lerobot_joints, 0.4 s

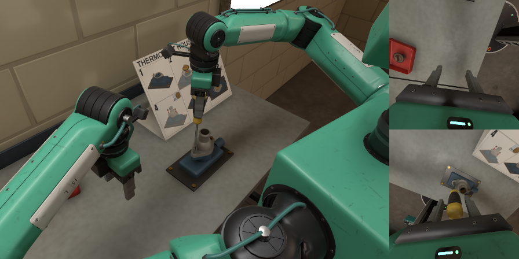R joints 102 11 -81 101 103 -99 -138, 466 62 269, 0 0 -100, 77 -64 0, 52. L joints 90 78 -71 136 -77 103 -16, 376 338 221, 1 0 -100, -97 -25 -1, 60. Torso joints 597. Base. Camera -11 444 738, 58 -46 -67, -57 -82 6
{"right_j1.pos": 101.7, "right_j2.pos": 10.8, "right_j3.pos": -81.0, "right_j4.pos": 101.5, "right_j5.pos": 103.3, "right_j6.pos": -98.6, "right_j7.pos": -137.7, "right_grip.pos": 47, "left_j1.pos": 90.1, "left_j2.pos": 78.0, "left_j3.pos": -71.2, "left_j4.pos": 136.1, "left_j5.pos": -76.8, "left_j6.pos": 102.5, "left_j7.pos": -16.0, "left_grip.pos": 55, "t1.pos": 596.6, "forward.pos": 0.0, "left.pos": 0.0, "turn_left.pos": 0.0}

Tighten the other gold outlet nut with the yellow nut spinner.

{"right_j1.pos": 101.7, "right_j2.pos": 10.8, "right_j3.pos": -81.0, "right_j4.pos": 101.4, "right_j5.pos": 103.5, "right_j6.pos": -98.7, "right_j7.pos": -137.7, "right_grip.pos": 7, "left_j1.pos": 90.1, "left_j2.pos": 78.0, "left_j3.pos": -71.2, "left_j4.pos": 136.1, "left_j5.pos": -76.8, "left_j6.pos": 102.5, "left_j7.pos": -16.0, "left_grip.pos": 55, "t1.pos": 596.6, "forward.pos": 0.0, "left.pos": 0.0, "turn_left.pos": 0.0}
